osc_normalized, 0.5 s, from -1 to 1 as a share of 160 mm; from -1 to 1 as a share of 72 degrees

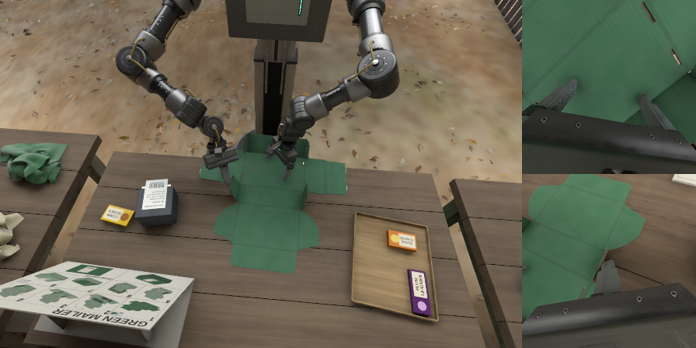R 614 -129 863, 58 30 -75, 54 -84 8, 0. L 494 42 817, 14 -20 -97, -82 -57 0, 110. Base. Camera 1091 24 1690, -54 -4 -84, -9 100 1

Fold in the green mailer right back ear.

[0.006, 0.112, 0.001, -0.003, 0.018, 0.020, 0.27, -0.004, -0.001, -0.049, 0.022, 0.011, 0.000, -0.32, 0.000, 0.000, 0.000]
